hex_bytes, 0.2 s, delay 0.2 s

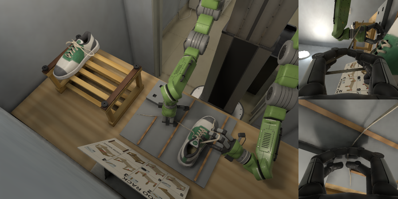R 54 1005 463, -2 100 3, -16 2 -99, 0, tips 19 -8 131, 18 5 131, -18 1 129, -18 -20 127. L 211 856 317, -81 -20 55, -17 98 11, 0, tips 17 3 130, 18 -7 132, -18 -40 147, -18 32 146. Base. Camera 1024, -4 87 49, 100 4 0

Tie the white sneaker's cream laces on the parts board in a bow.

7FF7FA794800800800FFF80080080080080C8048008008008008008008047FF808800800800FFF800800800800800800800800800800800800800800800
